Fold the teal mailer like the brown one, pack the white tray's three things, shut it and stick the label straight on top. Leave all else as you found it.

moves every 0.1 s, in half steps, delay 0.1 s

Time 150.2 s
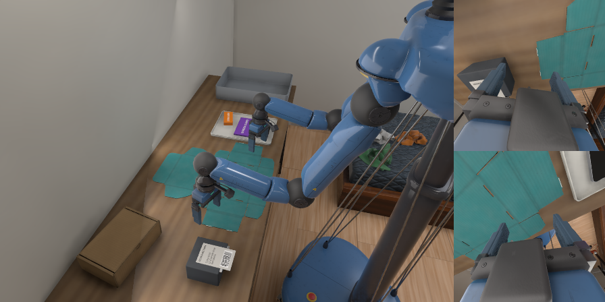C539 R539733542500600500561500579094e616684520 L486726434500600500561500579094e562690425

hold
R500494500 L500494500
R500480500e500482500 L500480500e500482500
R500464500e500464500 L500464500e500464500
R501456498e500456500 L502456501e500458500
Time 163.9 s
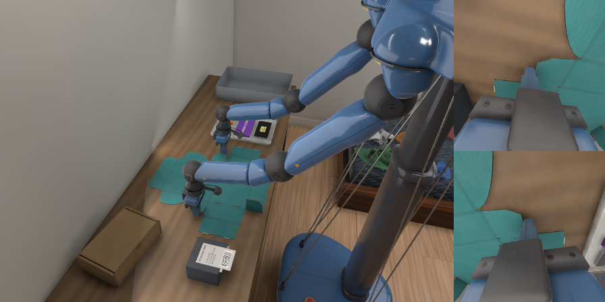C539 R499753550500600500526500596000e572667531 L473753454500600500526500596000e545667430

R496462478 L507462521
R493456467 L509454534
R488454453 L514454547
R486464440 L517464559
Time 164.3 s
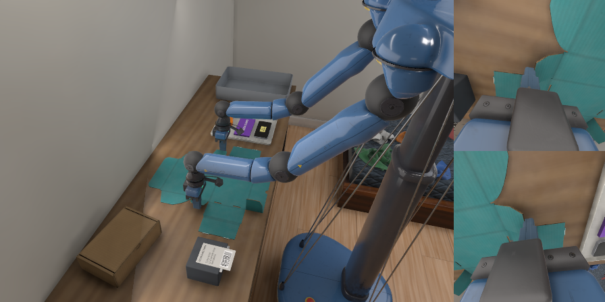C539 R498743546500600501526499596000e574668529 L475743459500600499527501596000e547668431

R483480433 L519480566
R481494434 L515494566
R480504436 L515502564
R485520442 L517518557
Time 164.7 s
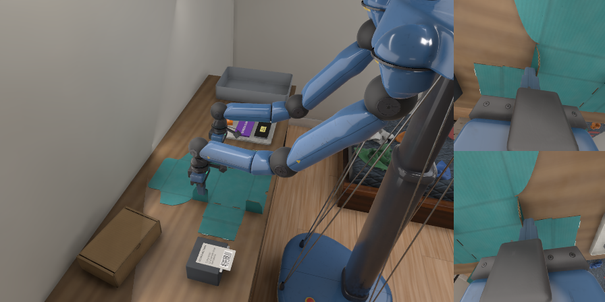C539 R494740532500600500526500597000e574669523 L478740473500600499526501596000e549668437

R489532449 L515532550
R494540463 L511542536
R494544476 L506542524
R496534486 L503534513
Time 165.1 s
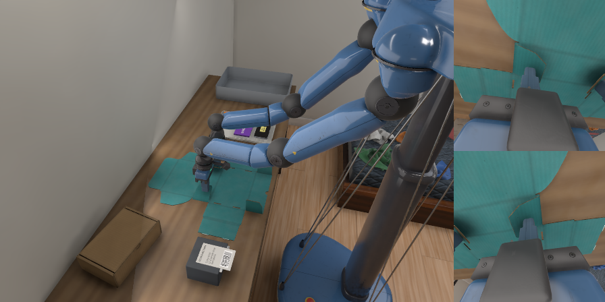C539 R492747522500600500526500596000e569665519 L481747482500600499527501596000e547663443

R499518498 L501518504
R500482506 L498482493
R506446516 L496446484
R513422522 L499422475
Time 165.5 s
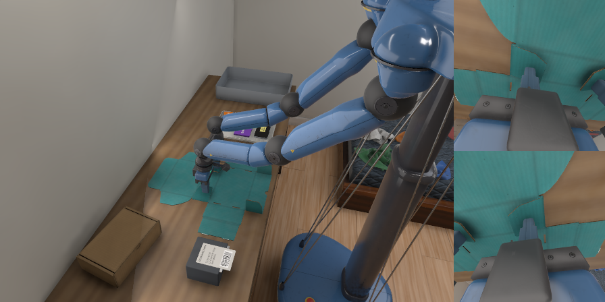C539 R492747522500600500526500596000e567664519 L481747482500600500526500596000e546662444

R519414530 L504414464
R539440546 L513438439
R561472565 L522472415
R573494572 L527494402
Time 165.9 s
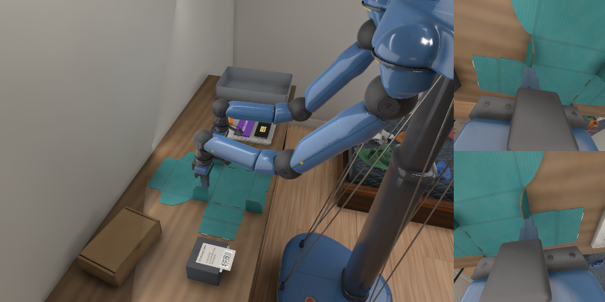C539 R498733530499600500526500596000e576671521 L482732472500600500526500596000e553670437

R575504573 L528506400
R571516572 L526518399
R567526571 L523526403
R564538570 L519538408
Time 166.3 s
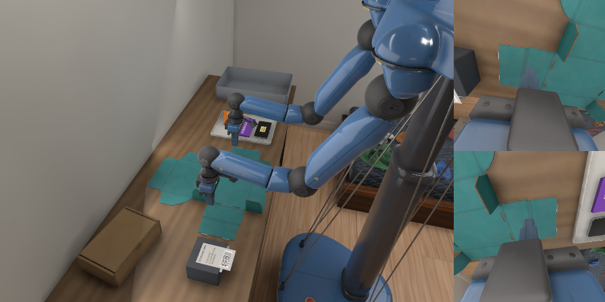C539 R514735547499600500526500597000e590678526 L488735450500600500526500596000e563678425

R559548571 L517548409
R557552570 L516552411
R551548562 L514548421
R533530538 L510528451
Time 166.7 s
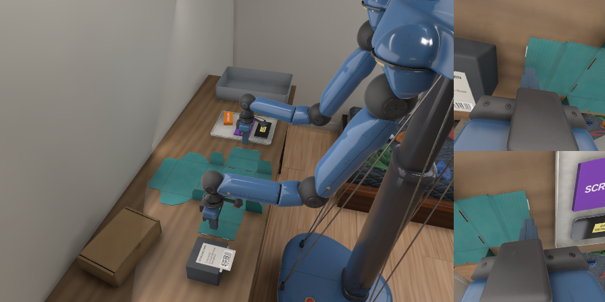C539 R527745562500600500526500596000e599681529 L492745430500600500527500596000e570682418

L504508485
hold
hold
hold
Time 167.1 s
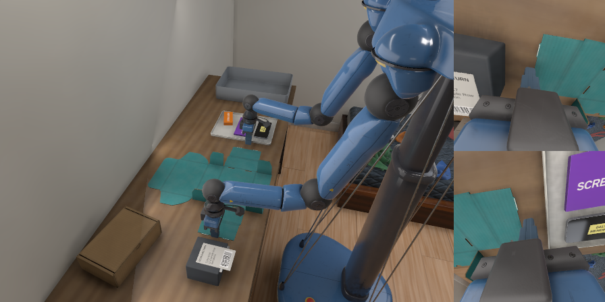C539 R530748565500600500526500597000e602682529 L493747426500600500527500596000e572682416

hold
hold
R500498500
R500498500 L500500500
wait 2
R502510494 L497510495
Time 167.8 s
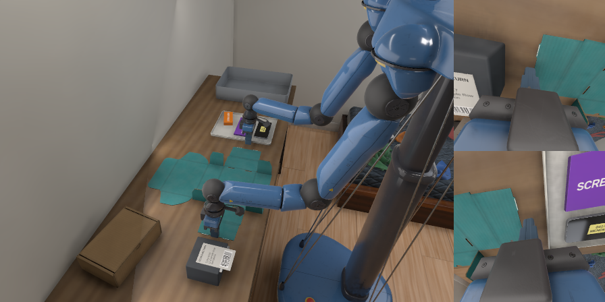C539 R530748565500600500526500596000e601682529 L493748426500600500526500596000e571682416

R501520488 L496520493
R501526490 L497526497
R500524494 L499524502
R497514489 L504514509
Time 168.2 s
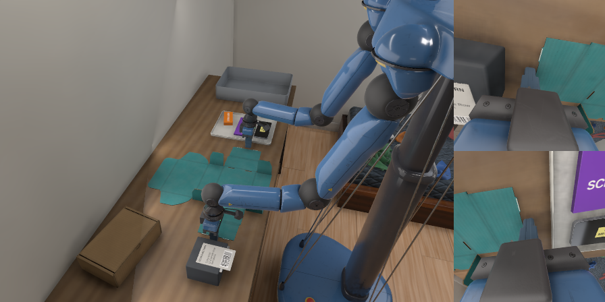C539 R530753563500600500526500596000e602682529 L492753425500600500526500596000e570682416

R496502484 L506502516
R497494487 L505492512
R498484491 L504484509
R497468489 L503470511
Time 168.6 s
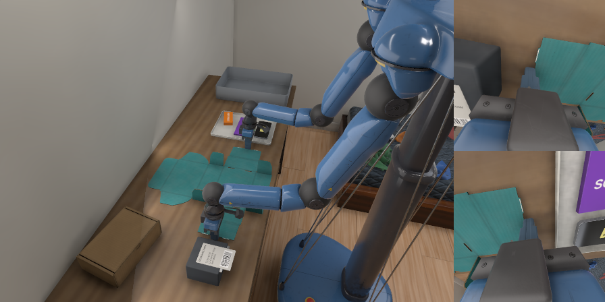C539 R530752562500600501526499596000e602682528 L492752427500600499526501596000e571682416

R496458484 L504458514
R495456480 L507456521
R495464480 L506464522
R500498500 L500498500
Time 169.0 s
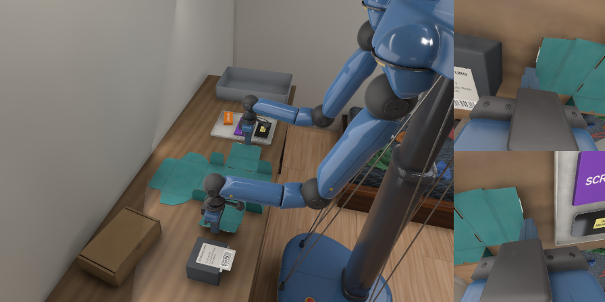C539 R529743559500600501527499596000e602682527 L493743429500600499526501596000e572682417

R506534522 L494534478
R506548522 L494550478
R502544509 L496546491
R499526496 L501524504
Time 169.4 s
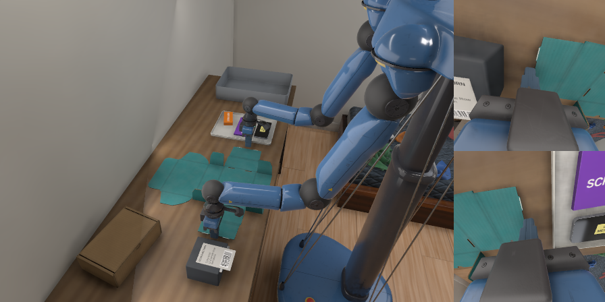C539 R530750562500600500526500596000e602682528 L492750426500600500526500596000e571682416

R497504487 L504502514
R497478487500502500500 L506480514
R497460482 L508462517
R495446474 L508446525
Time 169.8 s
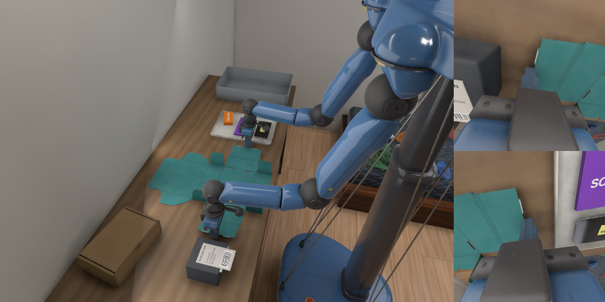C539 R529749561500600501527499596000e602682528 L492749428500600499527501596000e571682416

R491440464496498501500 L509438534504500499500
R488438453484498504500 L512436545516500496500
R485440444471500507500 L516440554527500493500
R482456437466500509500 L516458563534500491500
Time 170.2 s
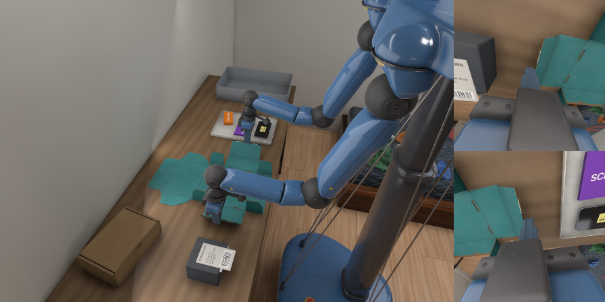C539 R527736553498600494527506596000e602682527 L495736435501600506527494596000e572682417

R481476433464500511500 L519478567536500489500
R481486433466500509500 L519484567534500491500
R483490435471500507500 L519488566529500492500
R485494442478500506500 L517496559522500494500
